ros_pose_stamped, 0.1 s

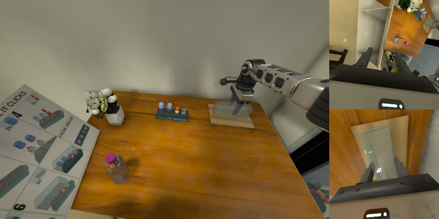R 602 -299 59, 0 0 -100, 100 0 0, 54. L 225 472 301, 23 -47 -85, 8 -86 50, 64. Base. Camera 121 5 506, 71 4 -70, 6 -100 0
right_pose: {position: {x: 0.6025, y: -0.2992, z: 0.0590}, orientation: {x: -0.707, y: -0.707, z: -0.001, w: 0.001}}
right_gripper: {position: 0.0537}
left_pose: {position: {x: 0.2251, y: 0.4721, z: 0.3009}, orientation: {x: 0.960, y: 0.070, z: 0.099, w: 0.254}}
left_gripper: {position: 0.0640}
base: {forward: 0.0000, left: 0.0000, turn_left: 0.000}

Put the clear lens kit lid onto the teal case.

right_pose: {position: {x: 0.6036, y: -0.2880, z: 0.0841}, orientation: {x: -0.709, y: -0.706, z: -0.001, w: 0.000}}
right_gripper: {position: 0.0437}
left_pose: {position: {x: 0.2253, y: 0.4719, z: 0.3010}, orientation: {x: 0.960, y: 0.070, z: 0.099, w: 0.254}}
